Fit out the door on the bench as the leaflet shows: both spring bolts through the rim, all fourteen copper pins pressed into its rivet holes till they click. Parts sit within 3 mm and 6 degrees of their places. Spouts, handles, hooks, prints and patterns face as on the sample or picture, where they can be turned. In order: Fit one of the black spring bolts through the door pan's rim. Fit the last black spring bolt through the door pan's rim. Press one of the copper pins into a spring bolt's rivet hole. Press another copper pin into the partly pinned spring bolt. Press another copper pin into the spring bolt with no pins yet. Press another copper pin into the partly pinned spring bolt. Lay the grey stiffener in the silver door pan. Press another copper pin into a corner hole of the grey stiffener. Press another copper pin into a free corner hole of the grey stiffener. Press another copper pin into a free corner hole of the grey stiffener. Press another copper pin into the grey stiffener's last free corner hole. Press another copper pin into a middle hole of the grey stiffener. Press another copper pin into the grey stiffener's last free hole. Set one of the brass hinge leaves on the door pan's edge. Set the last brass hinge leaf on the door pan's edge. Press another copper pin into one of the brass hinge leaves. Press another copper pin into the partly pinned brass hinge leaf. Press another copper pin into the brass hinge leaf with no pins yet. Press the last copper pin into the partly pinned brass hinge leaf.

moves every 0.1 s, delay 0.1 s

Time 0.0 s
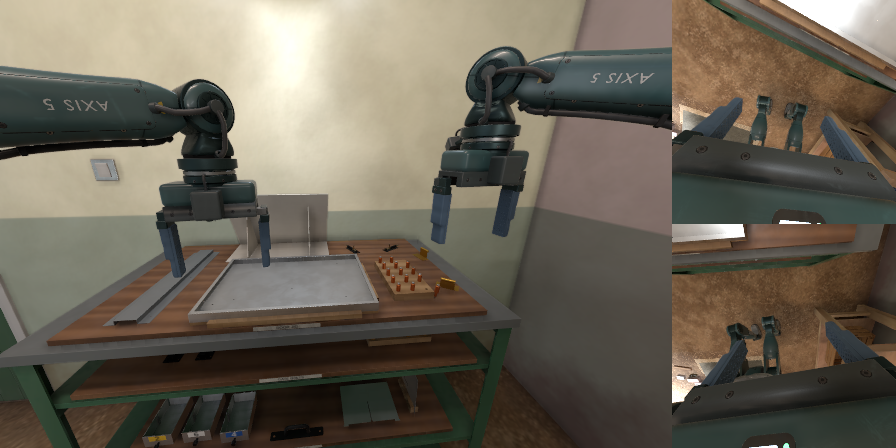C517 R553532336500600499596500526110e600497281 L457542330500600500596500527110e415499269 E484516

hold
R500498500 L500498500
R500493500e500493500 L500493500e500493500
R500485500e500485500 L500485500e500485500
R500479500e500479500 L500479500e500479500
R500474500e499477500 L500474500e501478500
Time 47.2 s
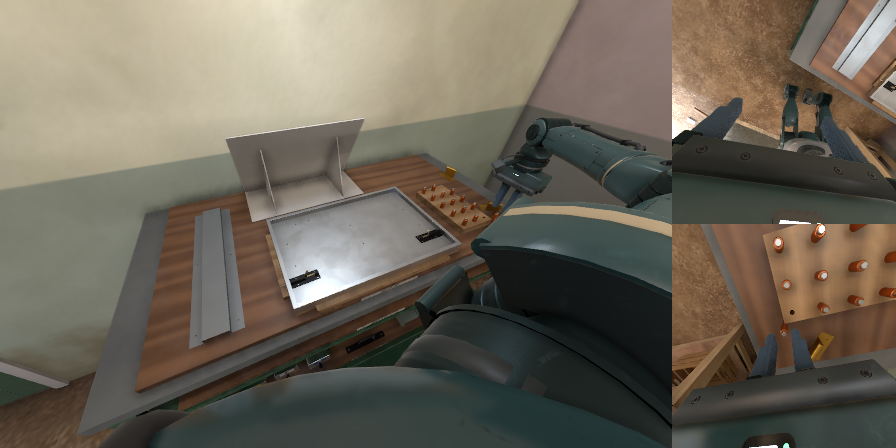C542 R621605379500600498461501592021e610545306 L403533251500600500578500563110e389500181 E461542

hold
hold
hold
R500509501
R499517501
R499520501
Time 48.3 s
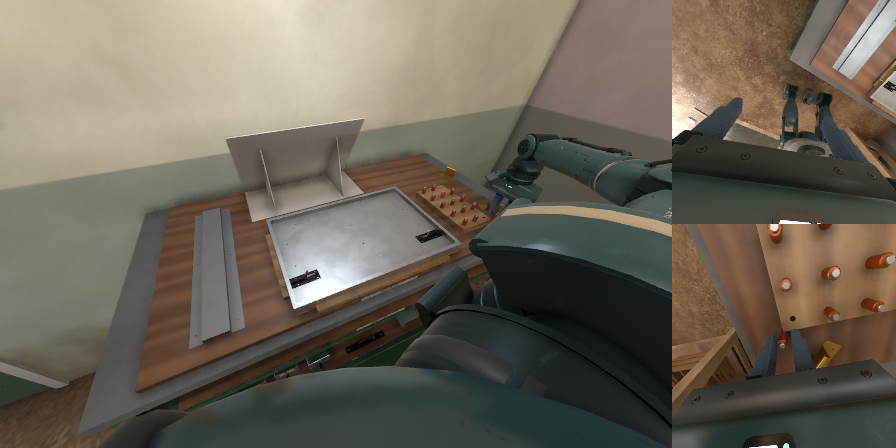C542 R621613380500600498460502592021e609545308 L403533251500600500578500563110e389500181 E461542

hold
hold
hold
R500500500500500500479
hold
hold
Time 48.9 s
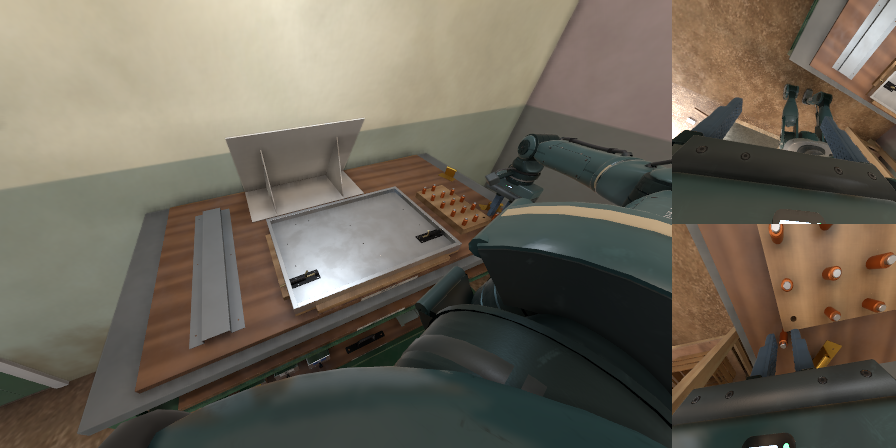C542 R621613380500600498460501592014e609545308 L403533251500600500578500563110e389500181 E461542

hold
hold
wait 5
R500495500
R500487500
R499477499e502503497
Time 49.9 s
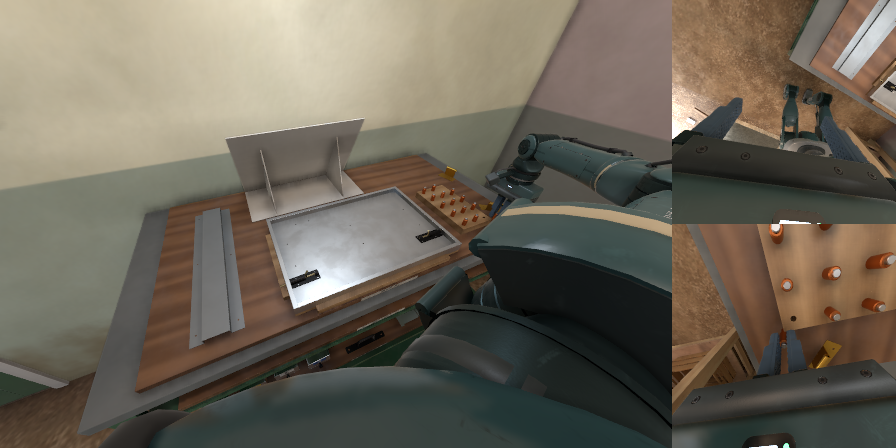C542 R621612380500600498460501592010e610545307 L403533251500600500578500563110e389500181 E461542

R497469498
R489470496
R477480491
R465490486500500499500
R457496483
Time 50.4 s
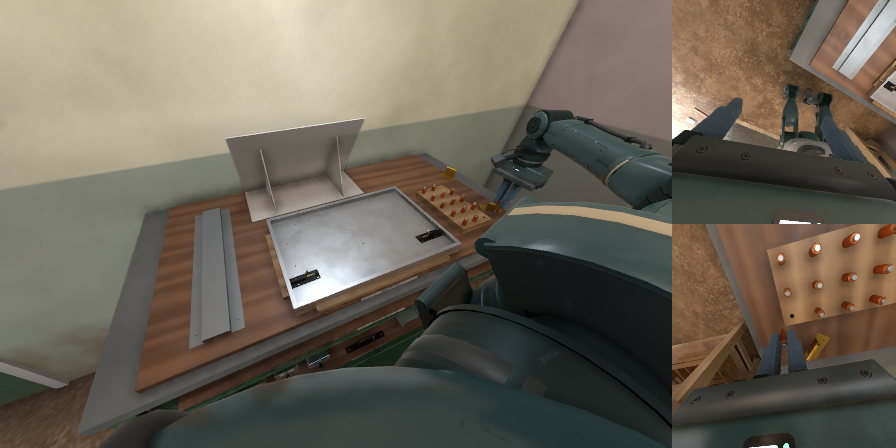C542 R614599377501600499460501592010e612546302 L403533251500600500578500563110e389500181 E461542

R451499481
R448501480500500500500e504504489
R447501479e502504494
R446501479500500500500e500501500
R446501479500500499500e499500503
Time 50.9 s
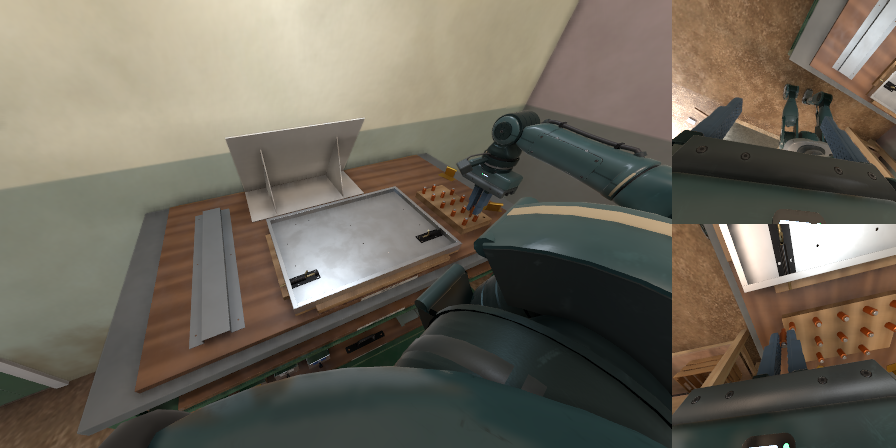C542 R588598367503600500460501592010e614547297 L403533251500600500578500563110e389501181 E461542

R445500479e497501508
R445500479500500500500
R445501479
R446501479500500500500
R446501479
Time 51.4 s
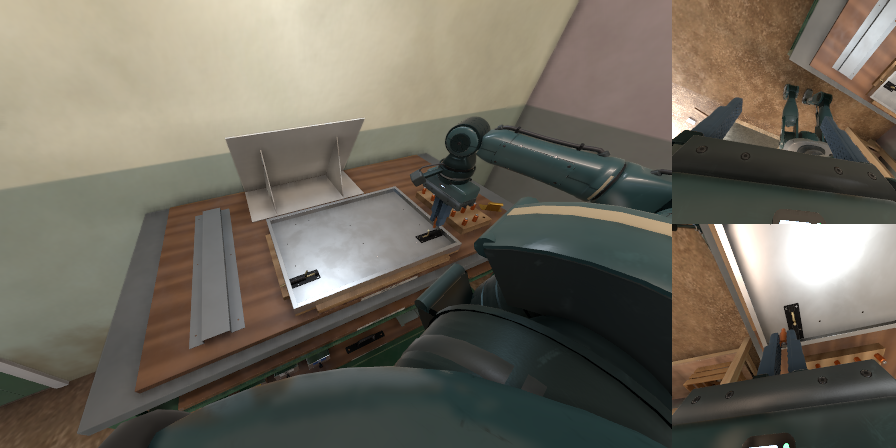C542 R560598356505600501460502592010e611545305 L403533251500600500578500563110e389500181 E461542

R446501479500500500500
R446501479
R446500479500500499500
R446500478
R447500478
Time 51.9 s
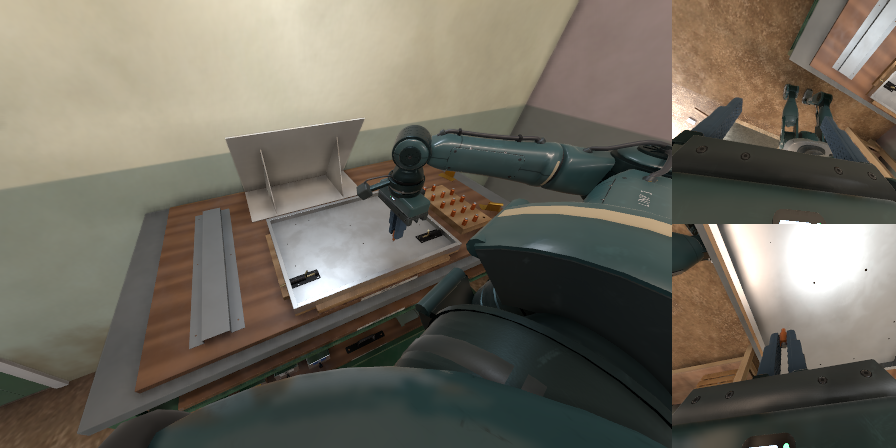C542 R531598345508600502460502592010e597542324 L403533251500600500578500563110e389500181 E461542

R447500479500500500500e454491537
R447500479500500499500e450488536
R447500479e445489532
R447500479
R448500479500500500500
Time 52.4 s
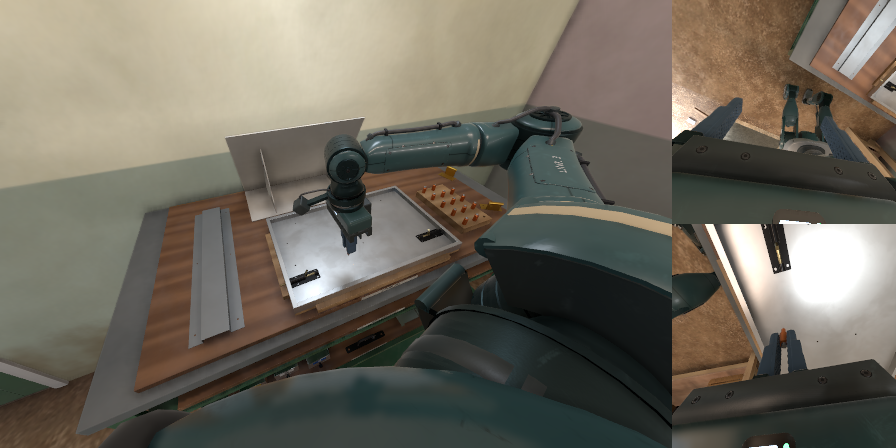C542 R503598334510599502460502592010e569536343 L403532251500600500578500563110e389500181 E461542

R454501481500500499500
R462501484
R471505488
R478512491
R485519494
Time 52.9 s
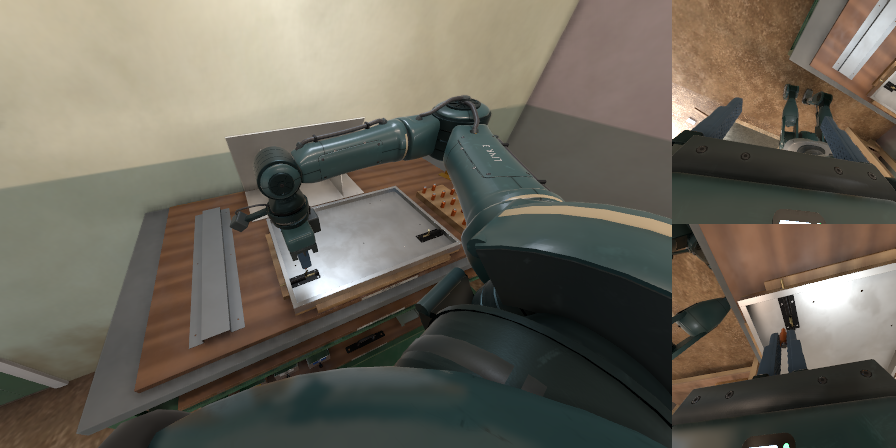C542 R483600326511599503460502592010e546537348 L403532251500600500578500563110e389500181 E461542

R493523498
R499519500
hold
hold
hold
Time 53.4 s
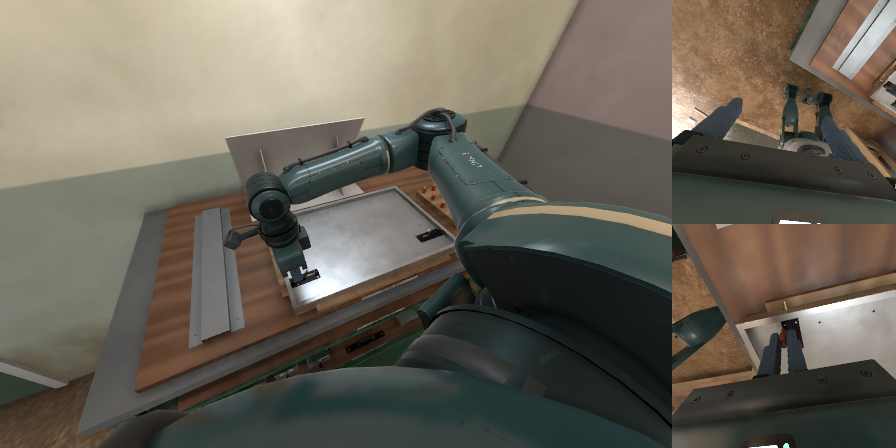C542 R480608325511599503460502592010e544540348 L403532251500600500578500563110e389500181 E461542

R500500500
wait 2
R500503500
R500507500
R500510500
R501511500e499501500
R501513499499500499500
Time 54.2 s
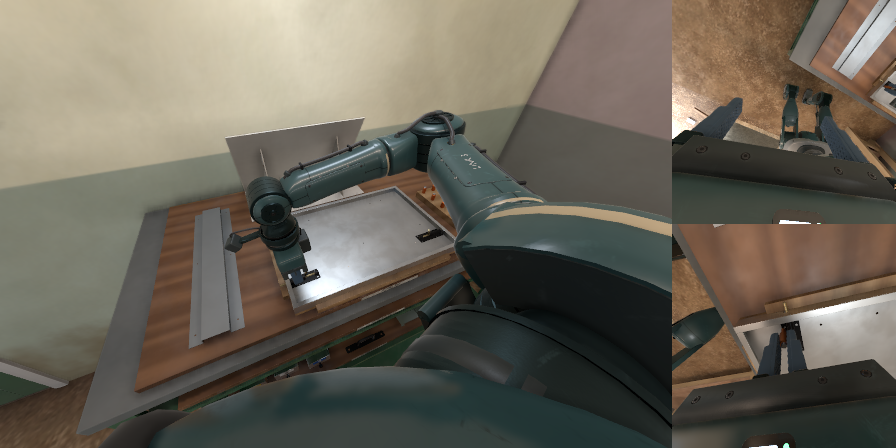C542 R480610325511599503460502592010e543541348 L403532251500600500578500563110e389500181 E461542

R502518499
R503523498
R504526498498500499500
R504527498
R504526498
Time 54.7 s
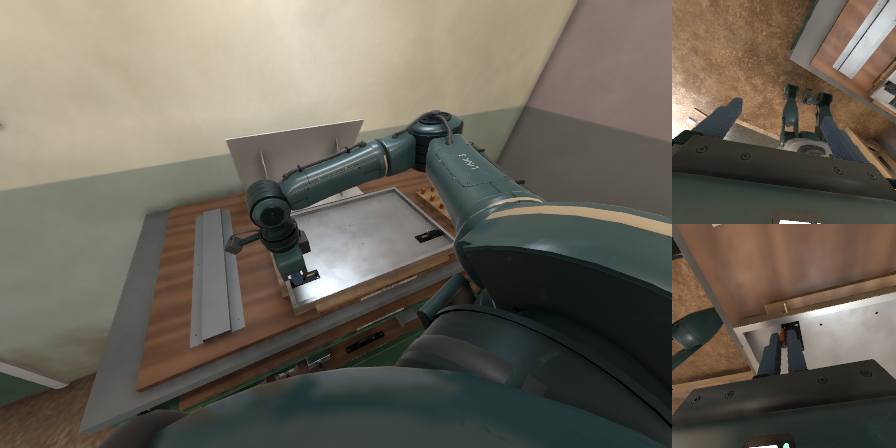C542 R480611326511599504460501592010e542541349 L403533251500600500578500563110e388501182 E461542

R499502502500500500500
hold
R499502502
L501499499
hold
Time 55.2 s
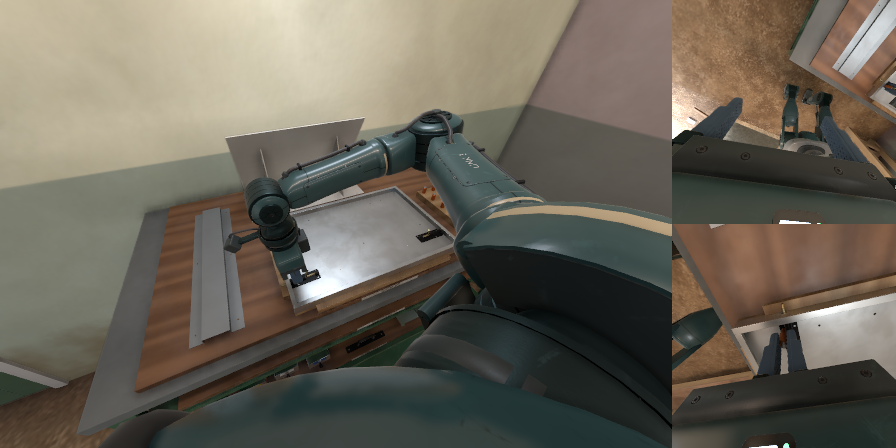C542 R479610325511599504460500592010e543541348 L403533251500600500578500563110e389500181 E461542

R501501500
R501499500
R502496499
R502494499
R501495499
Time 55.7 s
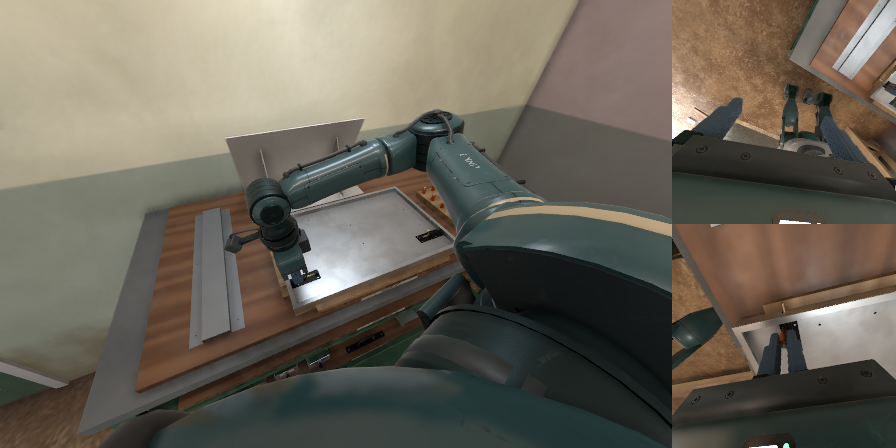C542 R480609325511599504460501592010e543540348 L403533251500600500578500563110e389500181 E461542

hold
R500499500
hold
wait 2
R500501500
R499503500
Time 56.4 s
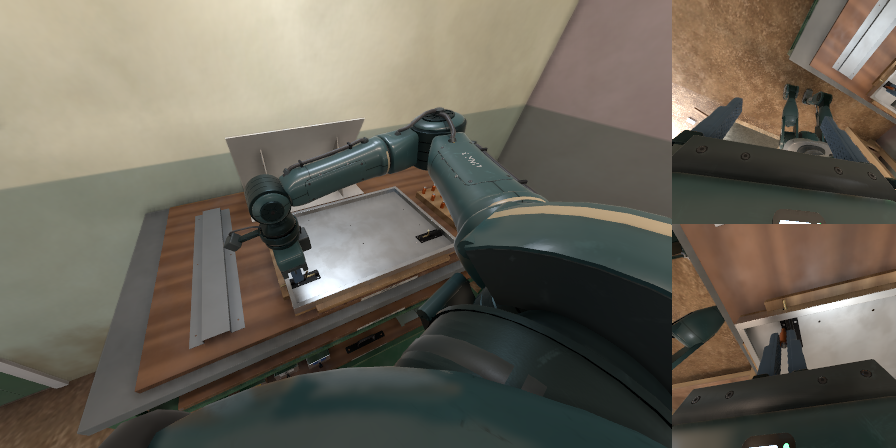C542 R480608325511599504460501592010e543540348 L403533251500600500578500563110e389500181 E461542

R499505500
R499506500
R499506500
R500506500
R500506500
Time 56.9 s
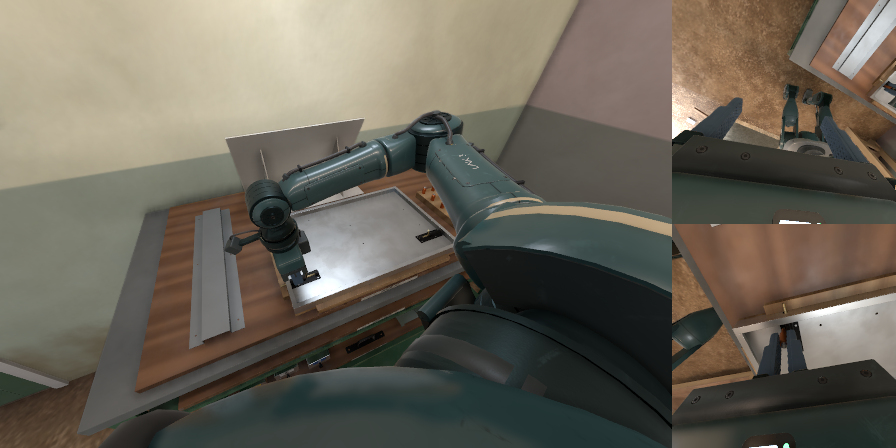C542 R480611325511599504460501592010e543542348 L403533251500600500578500563110e389500181 E461542

R499506501
R499507501
hold
hold
hold
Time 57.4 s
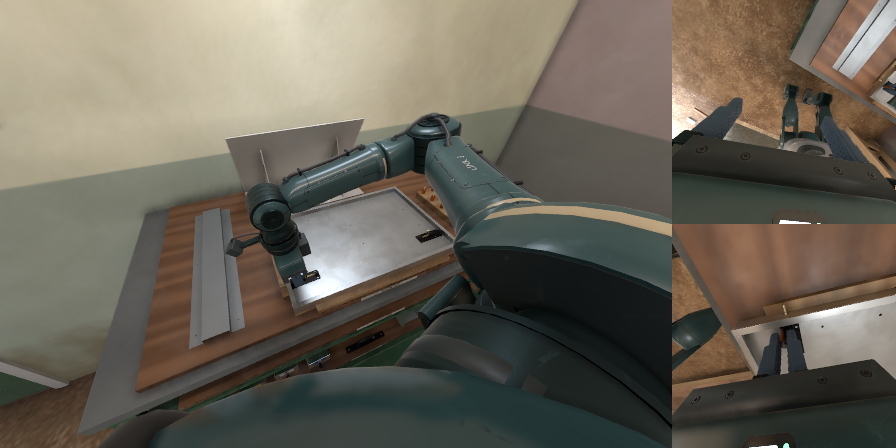C542 R480612325512599504460501592010e542542348 L403533251500600500578500563110e389501181 E461542

R500508500499500500500
R502512500
R503515499499500499500
R503519498
hold
R503518498
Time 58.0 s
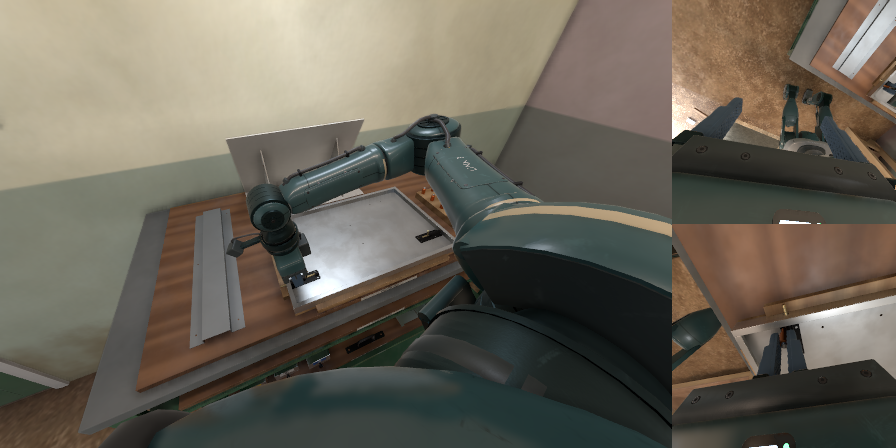C542 R480613325512599504460501592010e542543349 L403533251500600500578500563110e388501182 E461542

R502511500499500500500
R500504501
R499502501
hold
hold
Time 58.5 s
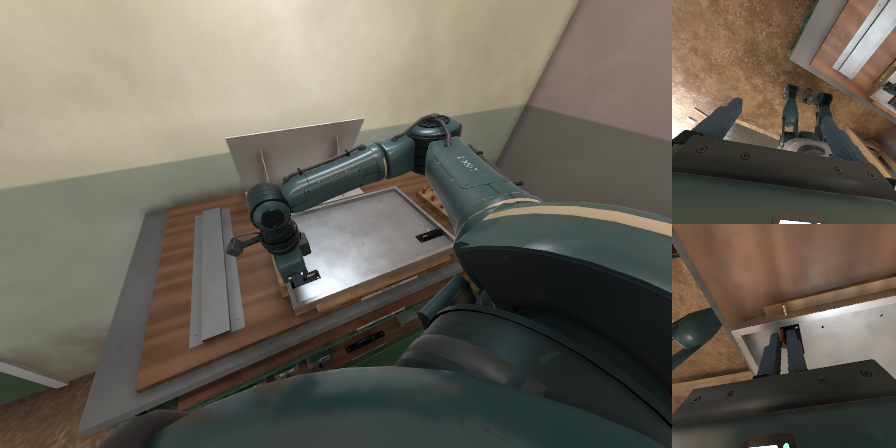C542 R480612325512599503460502592010e542542348 L403533251500600500578500563110e389500181 E461542

hold
hold
R501507500
R502512499500500500500
R503517499499500499500e499504500
R504521498
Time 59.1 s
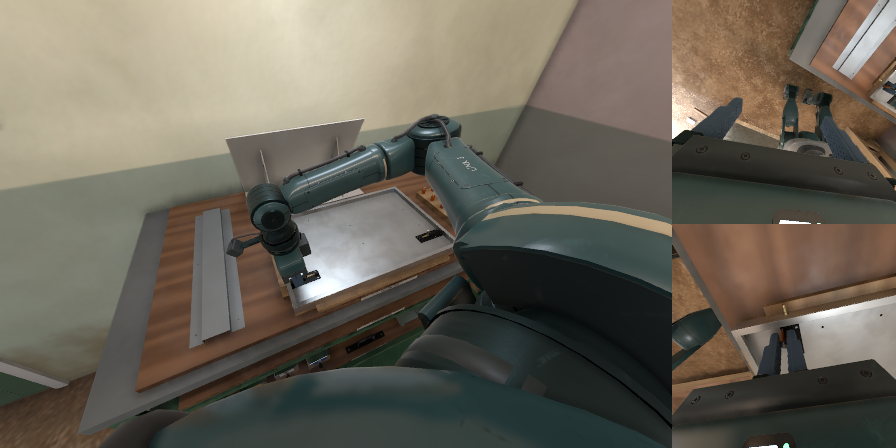C542 R480613325511599504460501592010e542542349 L403533251500600500578500563110e388500181 E461542

R504522498
R504521498
R502512499
R500504501499500500500
R500502501
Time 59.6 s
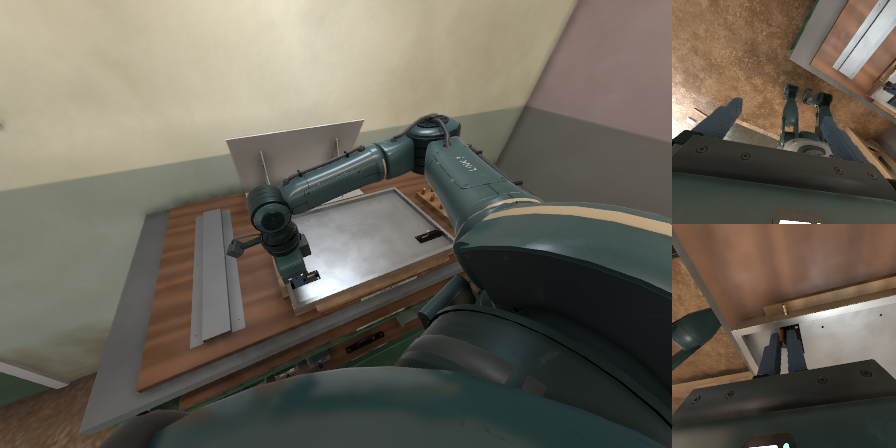C542 R480613325512599503460502592010e542542348 L403533251500600500578500563110e389501181 E461542

hold
hold
hold
hold
R501507500
R502512499
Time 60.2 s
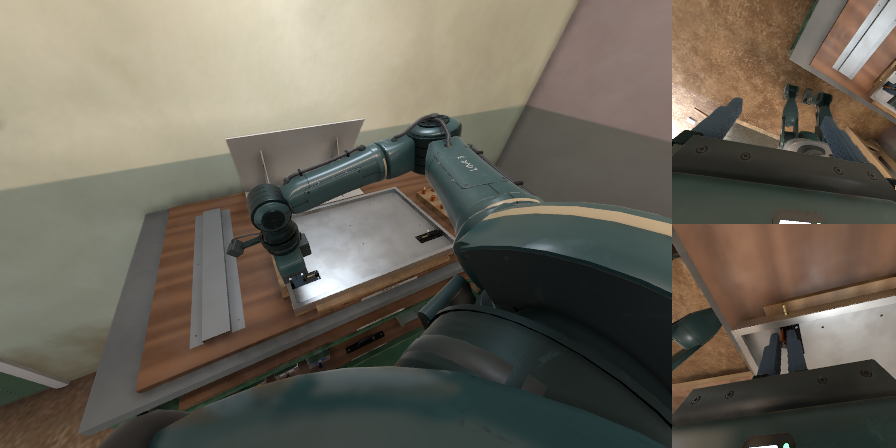C542 R480613325511599504460501592010e543542348 L403533251500600500578500563110e389501181 E461542

R503517499499500499500
R504521498498500498500
R504522498
R504521498
R502512499499500499500
R500504500500500500500
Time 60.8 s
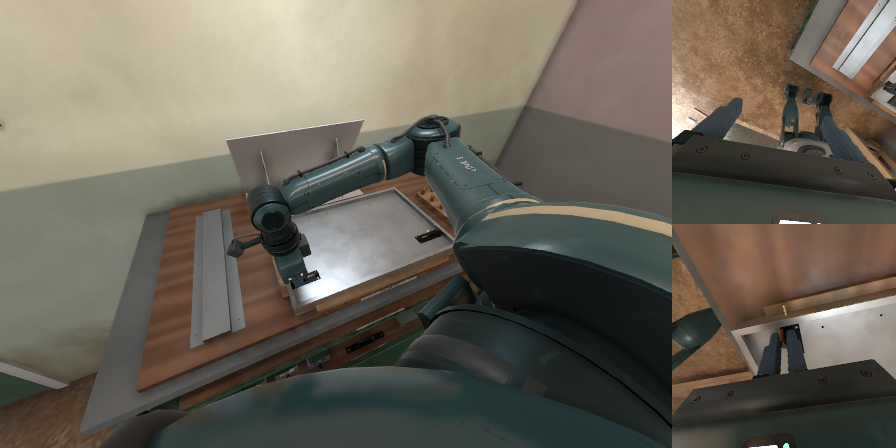C542 R480613325512599504460501592010e542543349 L403534251500600500578500563110e388501181 E461542

R500502501
hold
hold
hold
hold
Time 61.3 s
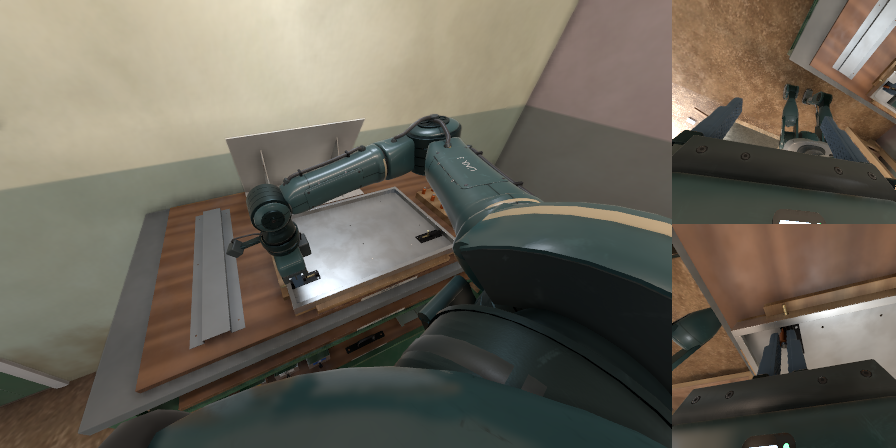C542 R480613325512599504460501592010e543543348 L403533251500600500578500563110e389501181 E461542

R499498501
R499495501
R500489501
R500485500
R500488500
R500497500500500500500
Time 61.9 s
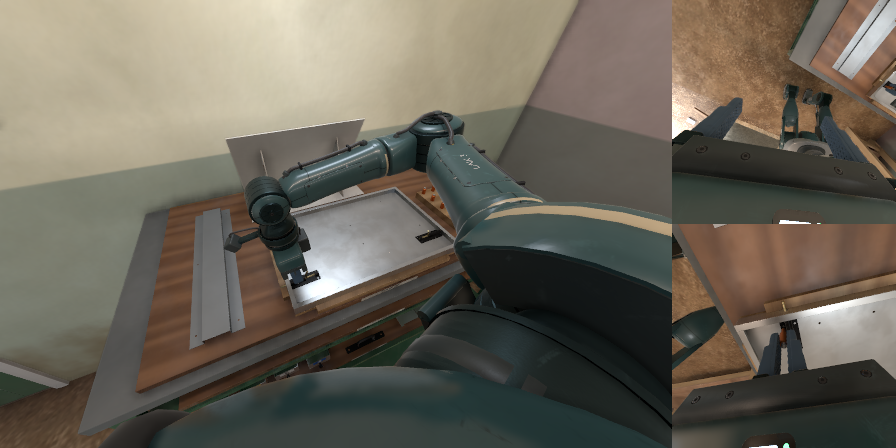C542 R480608325511599504460501592010e543541348 L403533251500600500578500563110e389501181 E461542

R500501500
hold
hold
R500502499
R500504500
R500506500
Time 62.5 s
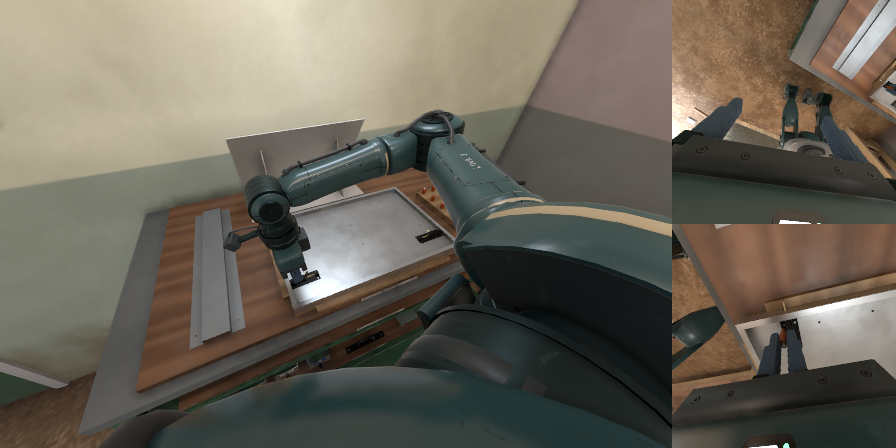C542 R480609325511599504460501592010e543541348 L403533251500600500578500563110e389501181 E461542

R500506500
R500506500
R500506500
R500506500
R500507500
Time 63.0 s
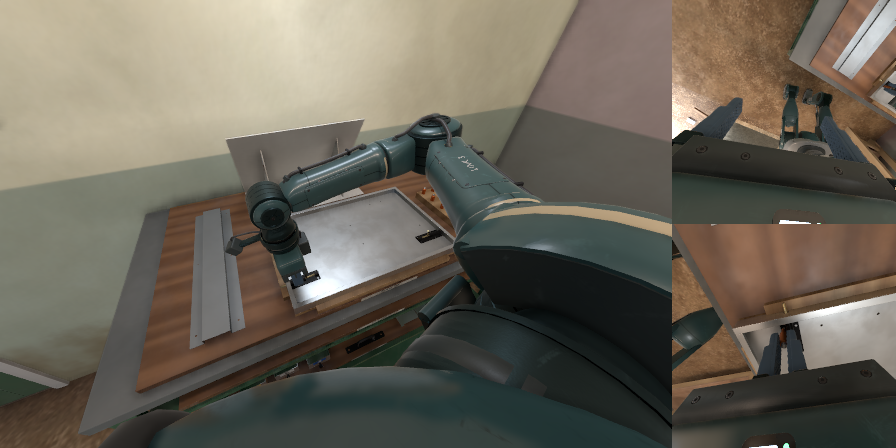C542 R480612325511599504460501592010e543543348 L403533251500600500578500563110e389501181 E461542

R500507500e499501500
Re499499500
hold
hold
R501509500
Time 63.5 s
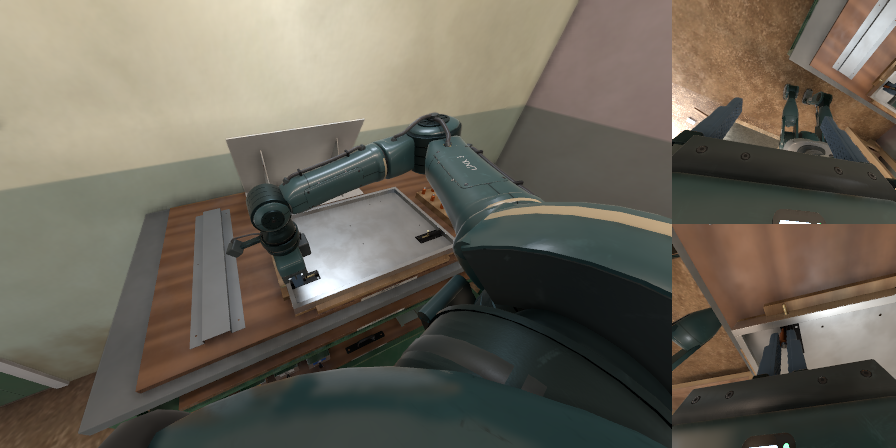C542 R480612325511599504460501592010e542542348 L403533251500600500578500563110e389501181 E461542

R502514499499500499500
R503517498
R504521497498501498500
R505522497
R504521498
R503513499498500500500
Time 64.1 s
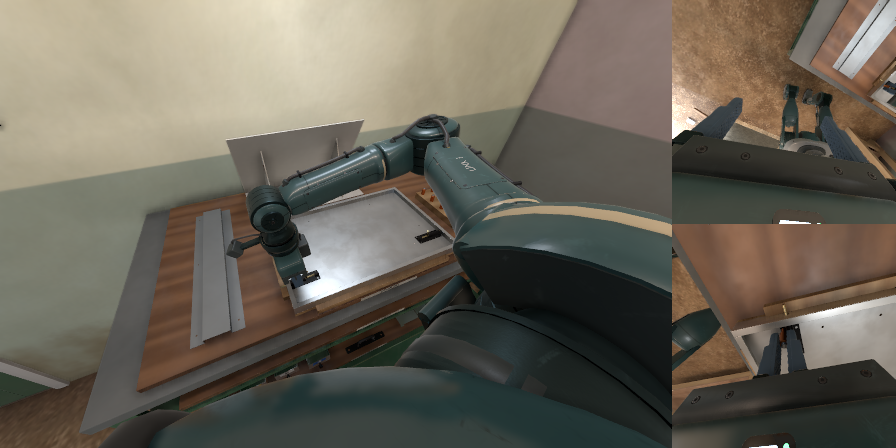C542 R480613325512599504460501592010e542543349 L403534251500600500578500563110e388501181 E461542

R501504500499500500500
R500502500
R500502500500500500500
hold
hold
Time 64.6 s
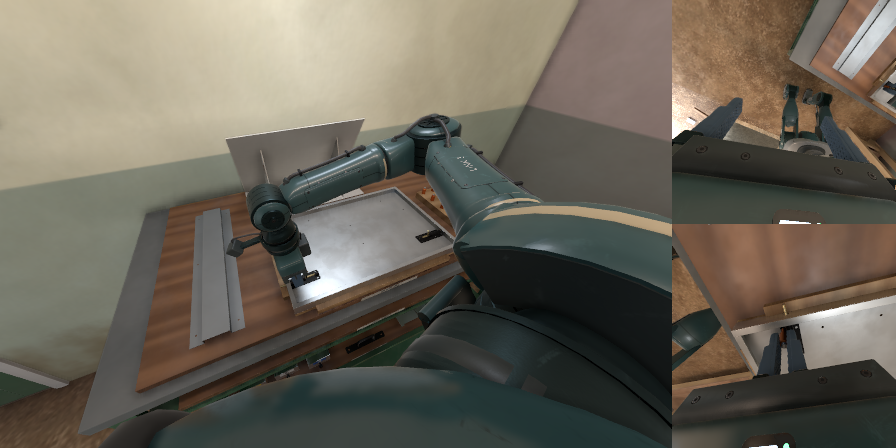C542 R480613325511599504460501592010e543543348 L403533251500600500578500563110e389501181 E461542

hold
R501507499
R502512499499500499500
R504517498
R505521498498500498500
R505522497
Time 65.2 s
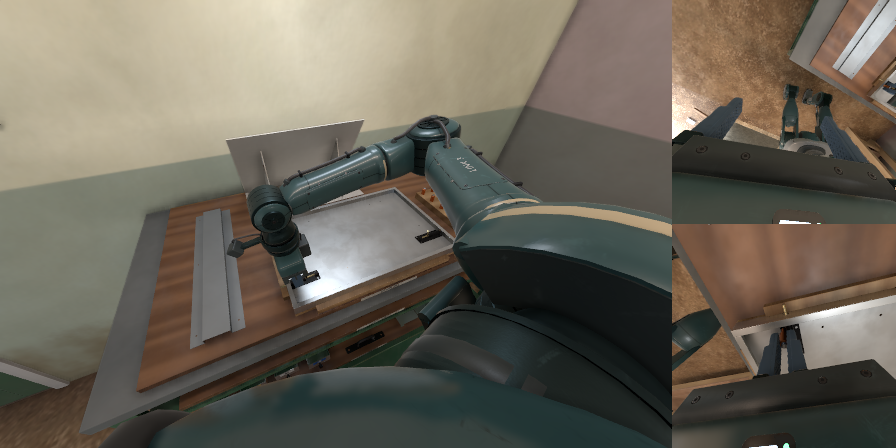C542 R480613325511599504460501592010e542543349 L403534251500600500578500563110e388501181 E461542

R504521498
R502513499499500499500
R501504500499500500500
R500502500
R500502500500500500500
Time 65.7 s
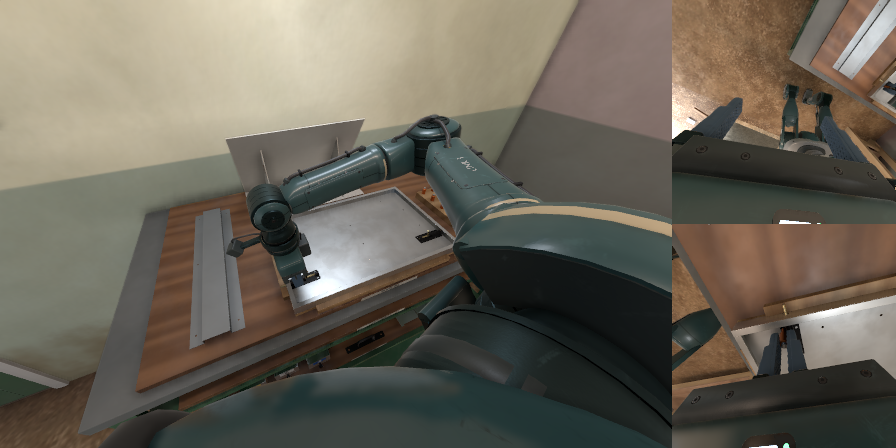C542 R480612325512599503460502592010e543543348 L403533251500600500578500563110e389501181 E461542

hold
hold
hold
R501507499
R502512499499500499500
R504517498e499504500
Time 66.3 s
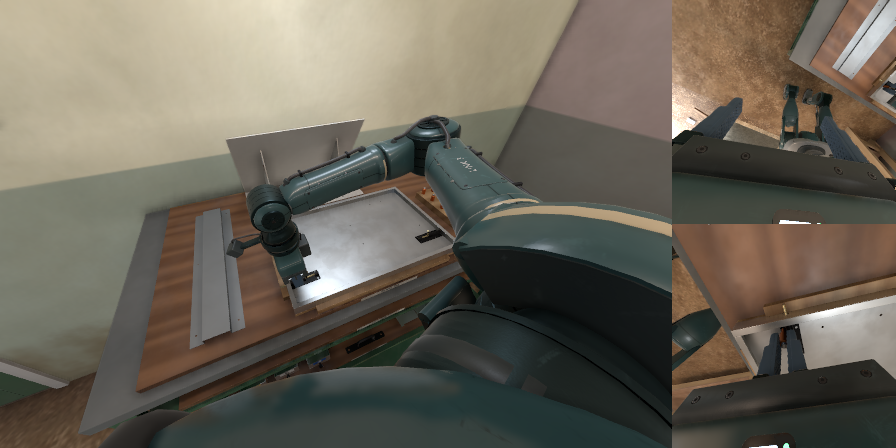C542 R480613325512599504460501592010e542543348 L403533251500600500578500563110e388501181 E461542

R505521498498500498500
R505522497
R504521498
R502513499499500499500
R501504500499500500500
